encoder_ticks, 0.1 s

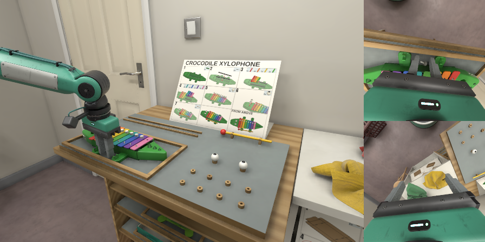R joints 102 37 -86 99 -79 99 -110, 577 -153 281, 0 0 -100, 10 100 0, 110. L joints 83 93 -105 130 70 -76 58, 364 461 34, 3 9 -100, -29 95 8, 28. Torso joints 638. Base. Camera 197 -109 336, 60 71 -36, 76 -65 -4
3205,2466,1072,3179,1151,3179,792,110,2996,3105,855,3532,2848,1189,2705,28,638,0,0,2048

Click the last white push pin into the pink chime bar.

3205,2466,1072,3178,1151,3179,791,110,2988,3143,850,3545,2819,1269,2695,28,638,0,0,2048
